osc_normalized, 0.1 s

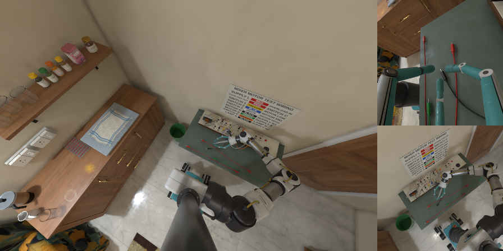R 442 -37 862, -32 68 -65, 53 -44 -72, 24, tips 0 -19 199, 16 9 199, -16 9 199. Base. Camera 31 20 1991, 37 20 -91, 46 -89 0

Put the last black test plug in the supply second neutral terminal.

[-0.037, 0.012, -0.077, 0.004, 0.086, -0.061, 0.71, 0.000, 0.000, 0.000, 0.000, 0.000, 0.000, 0.000, 0.000, 0.000, 0.000, 0.000, 0.000]
